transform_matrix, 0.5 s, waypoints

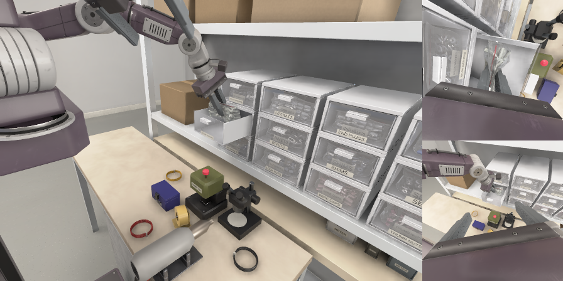R 291 -285 625, 73 34 -60, 51 -85 14, 110. L 605 -152 377, 47 -11 -87, -88 0 -48, 14. Camera 57 -697 628, 60 67 -44, 75 -66 3
right matrix: 0.461 0.507 0.729 0.291 0.402 -0.851 0.338 -0.285 0.791 0.137 -0.596 0.625; gripper: 0.110
left matrix: -0.048 -0.880 0.473 0.605 -0.994 -0.005 -0.109 -0.152 0.098 -0.476 -0.874 0.377; gripper: 0.014

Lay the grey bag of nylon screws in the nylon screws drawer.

right matrix: 0.459 0.507 0.729 0.290 0.403 -0.851 0.338 -0.285 0.792 0.139 -0.595 0.625
left matrix: -0.048 -0.876 0.480 0.615 -0.994 -0.004 -0.106 -0.152 0.095 -0.483 -0.871 0.328; gripper: 0.038
